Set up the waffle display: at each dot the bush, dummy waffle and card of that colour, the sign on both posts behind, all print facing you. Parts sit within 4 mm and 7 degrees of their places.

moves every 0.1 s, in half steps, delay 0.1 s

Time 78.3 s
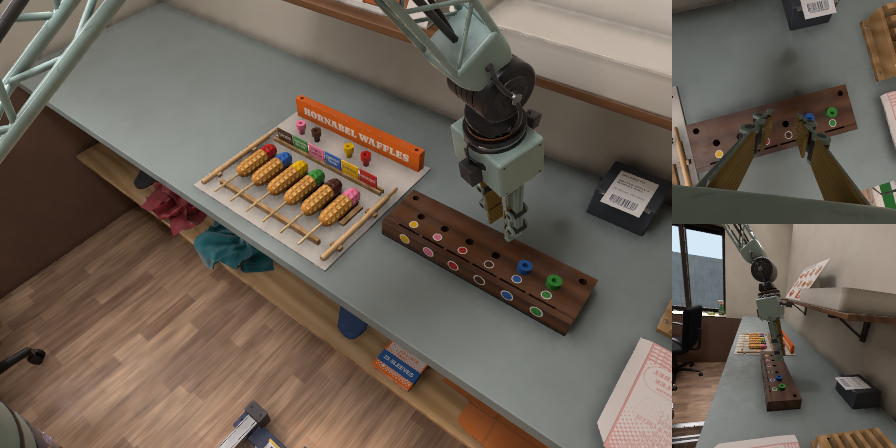C547 R563675416525596513549500413040e469511365

R428480581501482503500
R427488583501480503500
R428494581501480503500
R427500583501482503500
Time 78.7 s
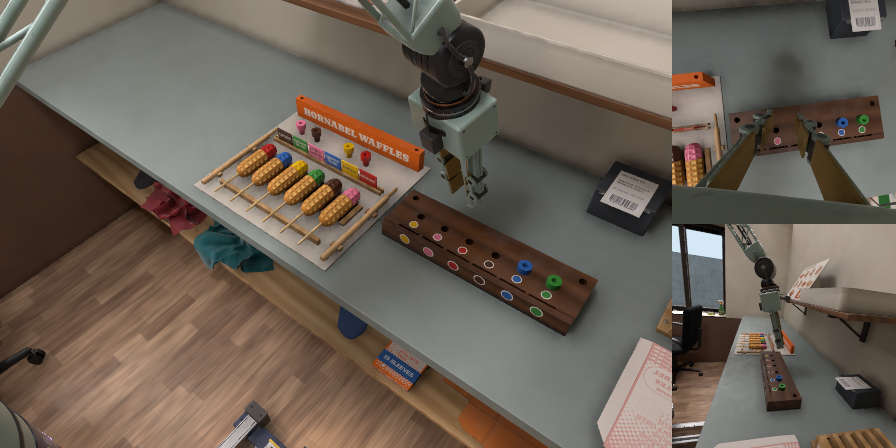C547 R547672434522596516561499420040e460507374

R426504581502482501500
R426508581502480501500
R427510583501480503500
R427512583501482503500
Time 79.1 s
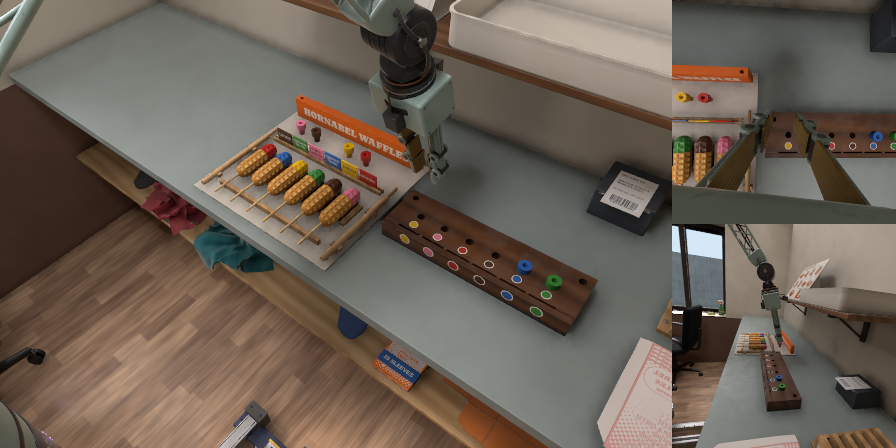C547 R532674452520596519571499430040e452507384

R428512581502482501500
R428512581504482502500
R428514581503480503500
R428516581501480503500
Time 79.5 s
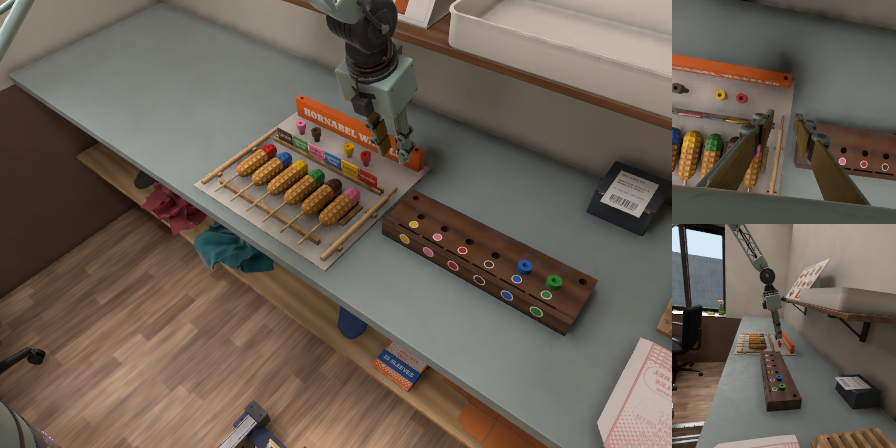C547 R518676467518596521579499438040e447508391

R426514581502482501500
R426512581502482501500
R426510581502480501500
R427510583504480502500
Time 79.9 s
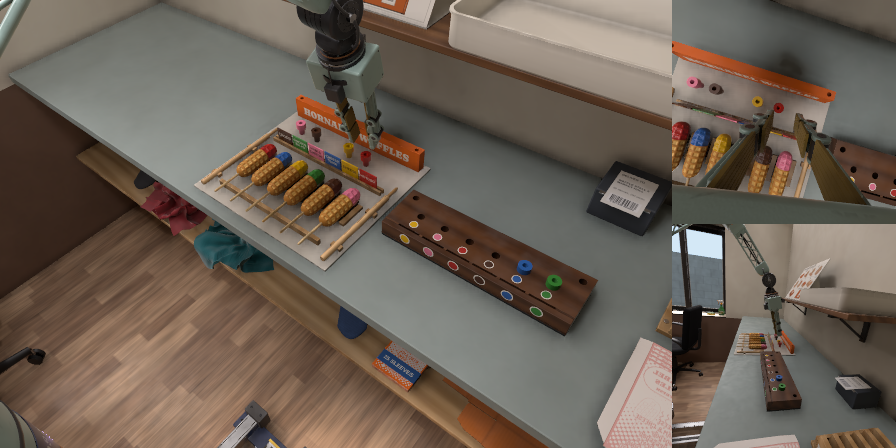C547 R501679487514596523587499451040e437512404

R425508582504482502500
R428508581502482501500
R428508581502482501500
R429512578501486503500
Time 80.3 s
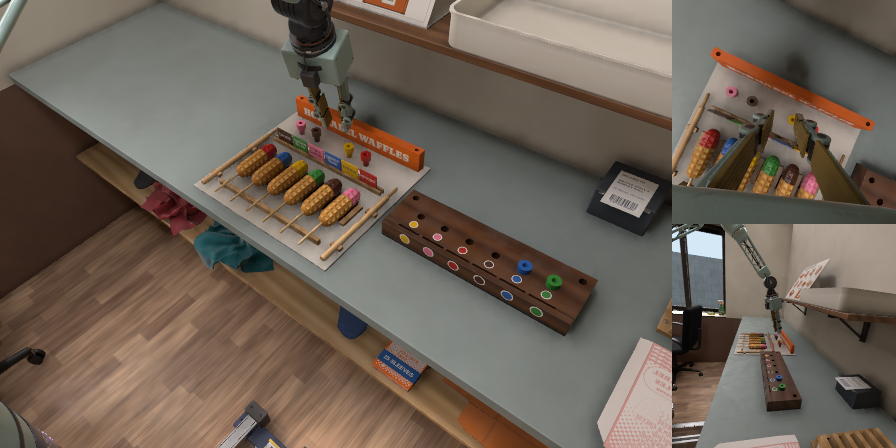C547 R485681505511596524593499463040e429517414

R440520565504490502500
R454528552504492502500
R473530530
R490526513
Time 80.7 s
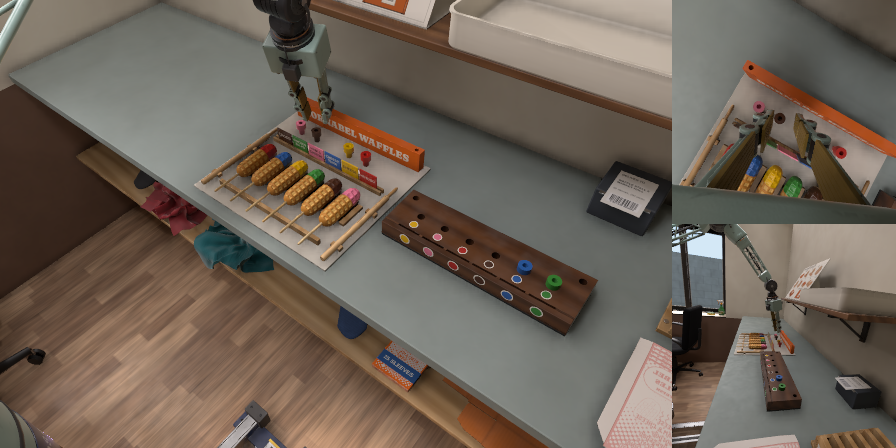C547 R475686517509596525595499469040e425523422

R499516502
R500504500
hold
hold
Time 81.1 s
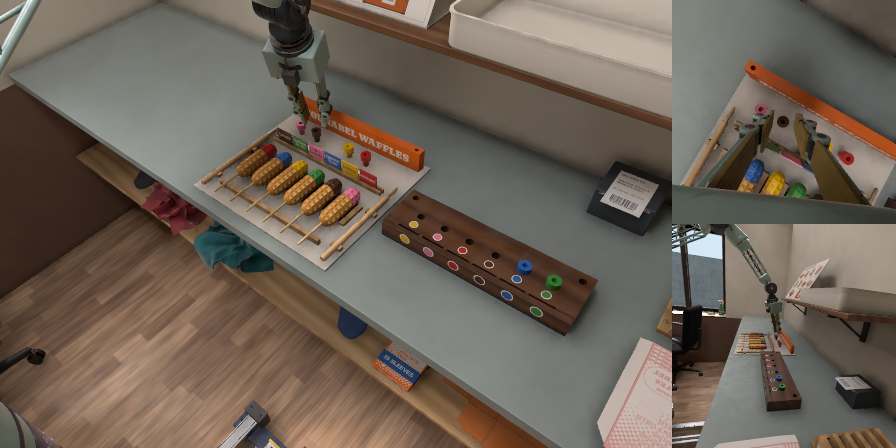C547 R475688517508596526595500469040e425524422

R500514500500498500500
R500528500
R500536500
R501532498
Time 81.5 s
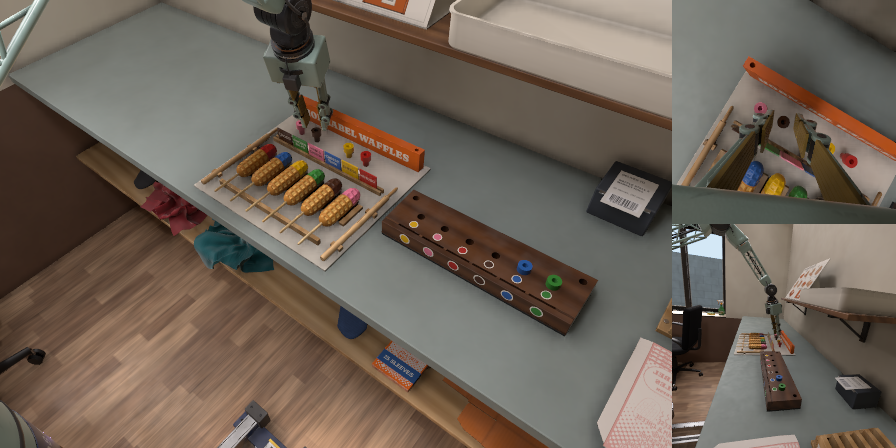C547 R474693517508596526595500470040e426527424

R500524500
R500516500
R498508499
hold
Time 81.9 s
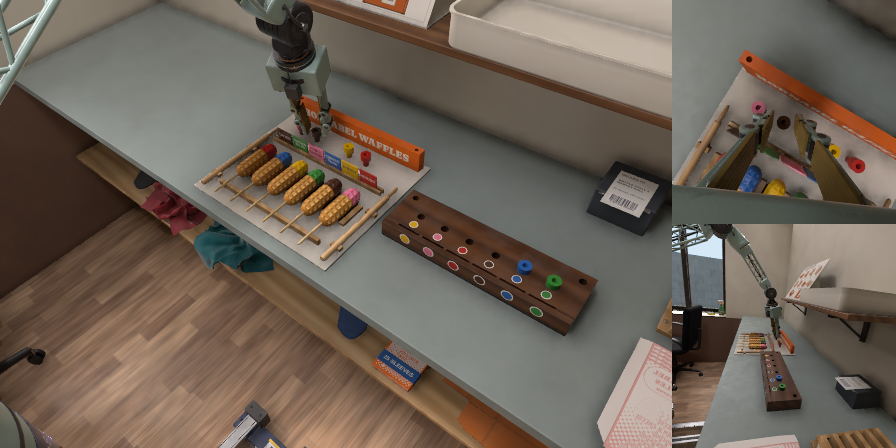C547 R475697517508596526595500470040e427529425

R500502500
hold
R500500500500500500460
R500500500
hold
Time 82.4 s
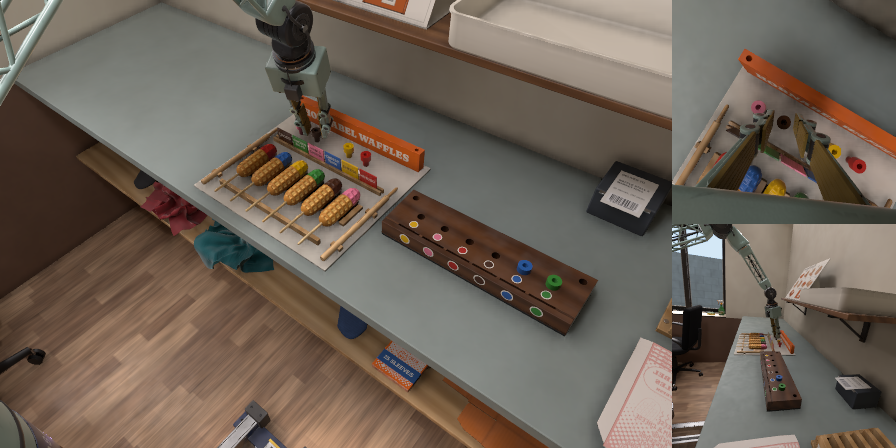C547 R474697517508596526595500470034e427530425

hold
hold
hold
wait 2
R500482500
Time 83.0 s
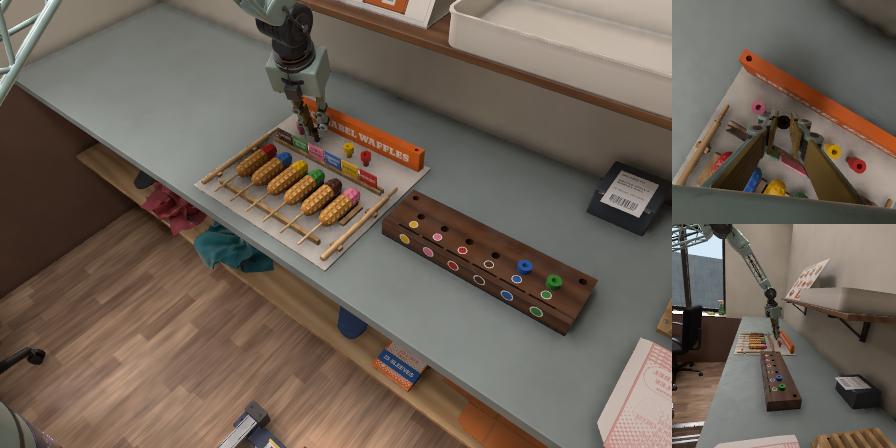C547 R474697517508596526595500470023e427530425

R501464498
R510448487500502500500
R523448473
R543458449499504502500
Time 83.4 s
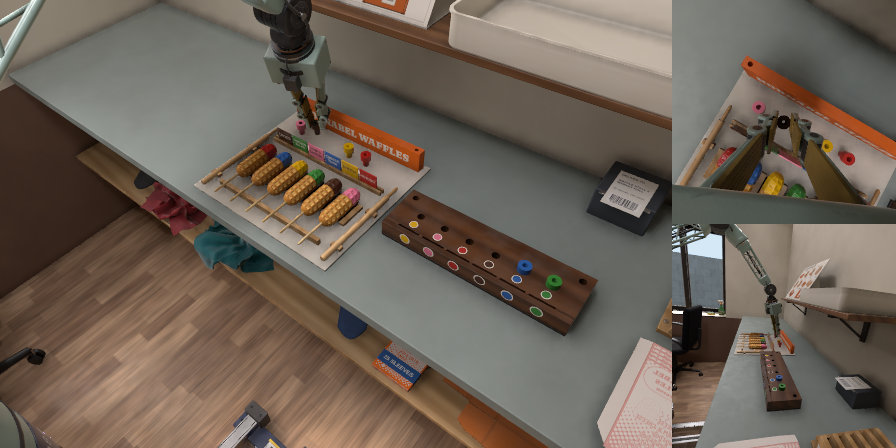C547 R477688514509596526595500469023e426523421

R563472430499506502500
R572486419499508502500
R573492417497510501500
R573494417498512499500
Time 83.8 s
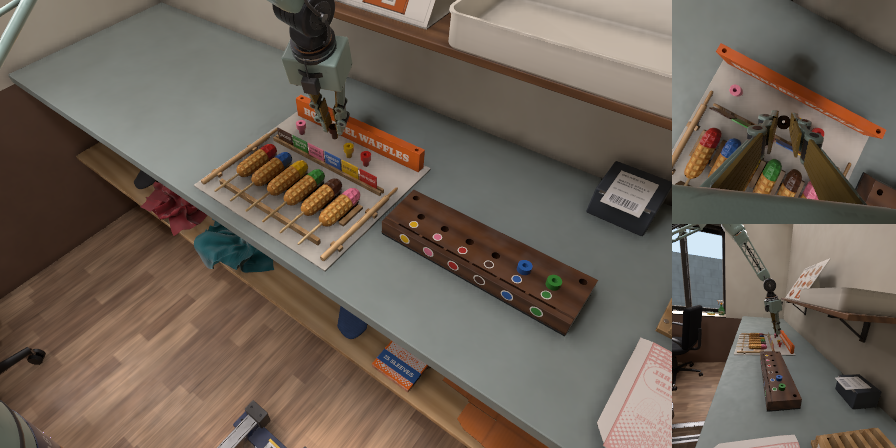C547 R491683498509596527593501464023e435516410

R573496417496512498500
R573494417496510498500
R572494419498510499500
R573496417498512499500
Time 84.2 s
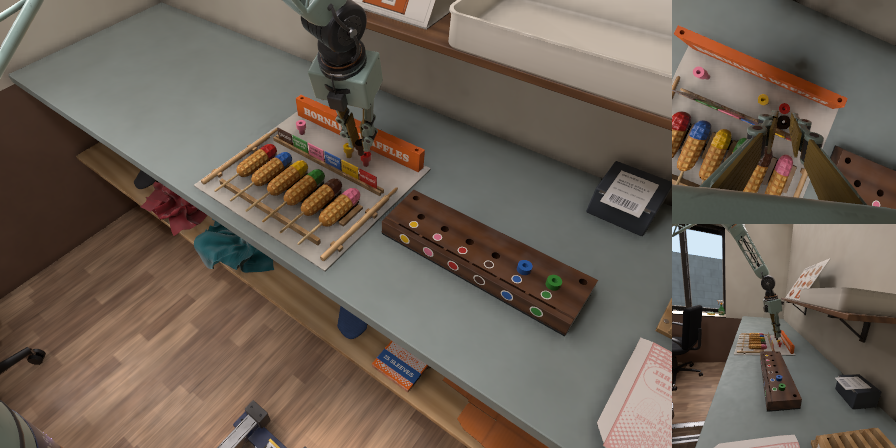C547 R506682480512596526590501456023e443513400

R571496416498512499500
R571496416498510499500
R573496417496510498500
R573496417496510498500
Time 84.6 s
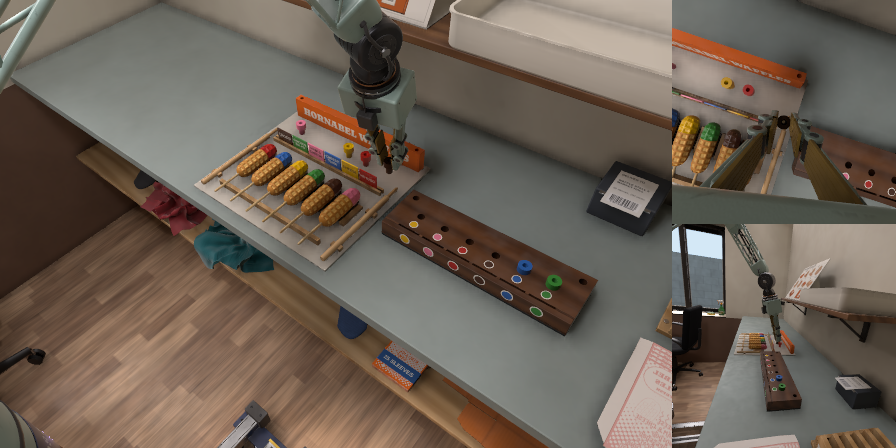C547 R522681461513596525586501449023e452511389

R570494418498512499500
R571494416498512499500
R573496417498510499500
R573496417498510499500
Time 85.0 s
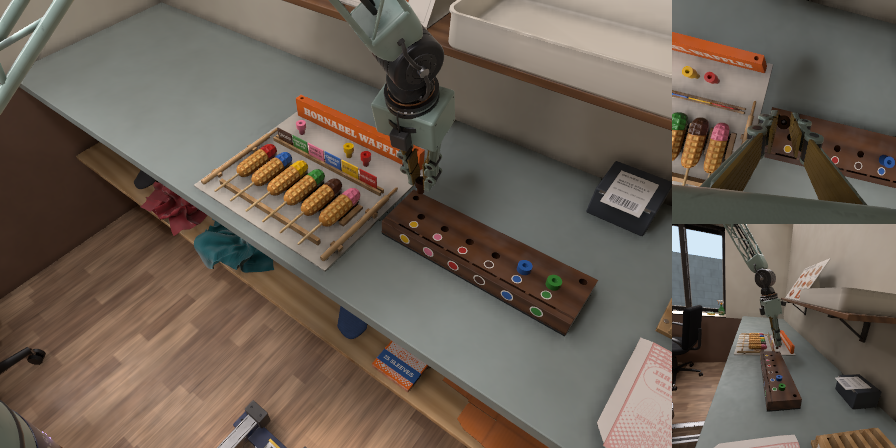C547 R537680443515596523582501443023e460511378

R573494417498512499500
R573494417499512497500
R572498419499510497500
R570502418498510499500
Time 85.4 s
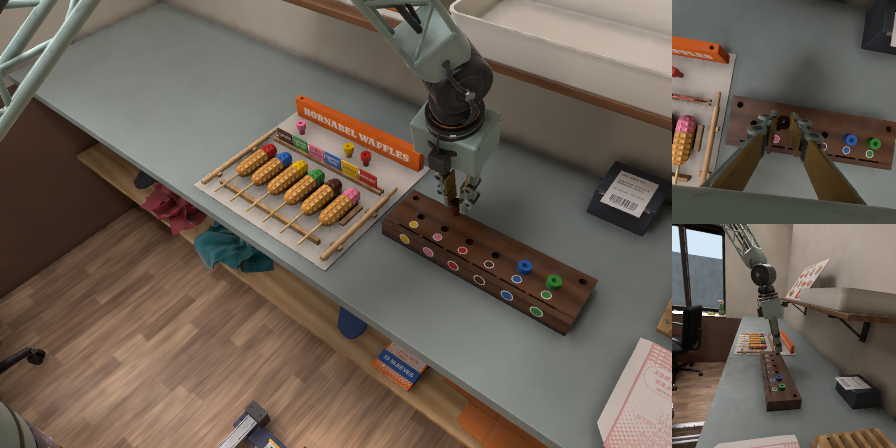C547 R551679427516596522578501437023e466511369

R567506421496510498500
R559516433
R543528449499504497500
R526534472499504497500
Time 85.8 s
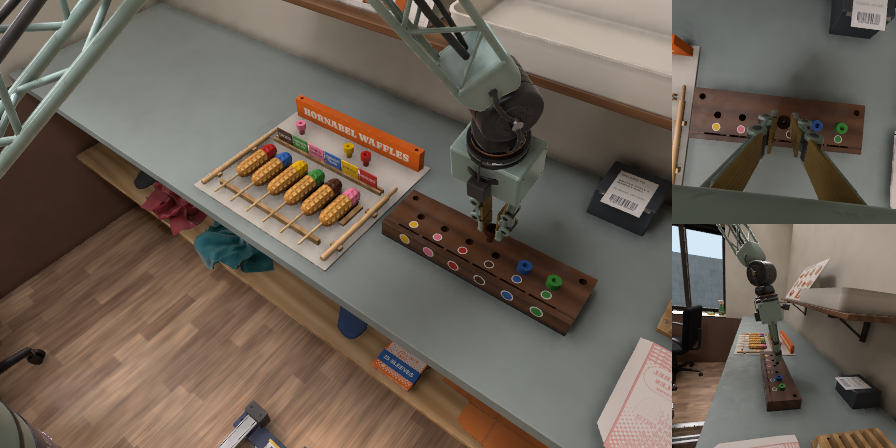C547 R565682410517596521574501433023e476516359

R509528491
R500518500
hold
hold
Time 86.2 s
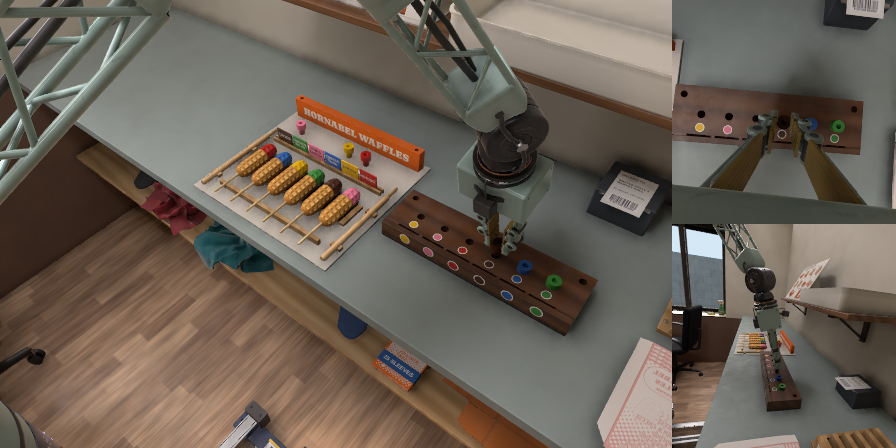C547 R566687409519596520573500432023e478518359

hold
R500502500
R500506500
R500508500502500501500
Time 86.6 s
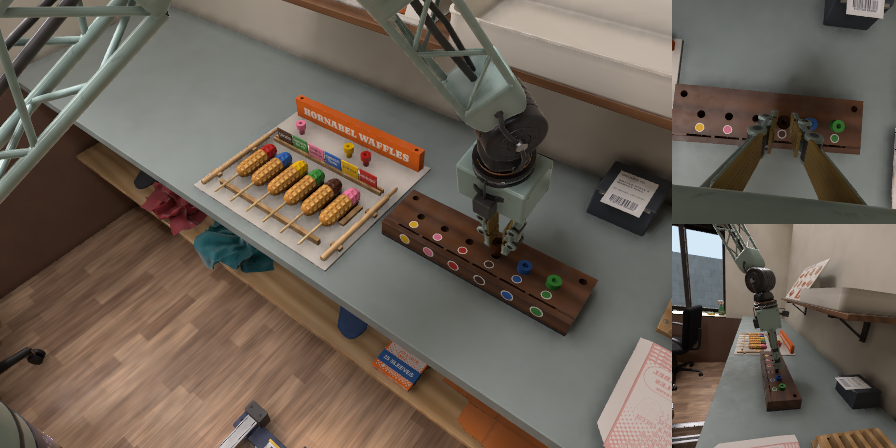C547 R566687409518596520573500432023e478518359

R500508500
R500508500
R500508500
R500506500
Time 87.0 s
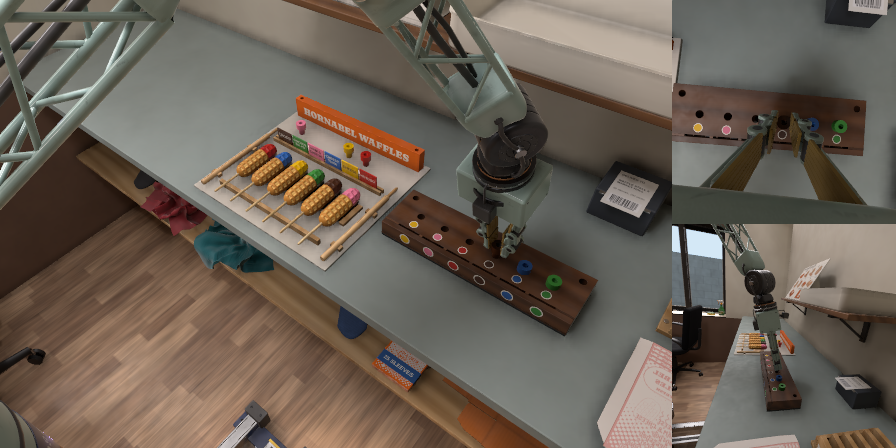C547 R566689409518596521573501432023e479519359

hold
hold
R500508500
R500514500
R502516501
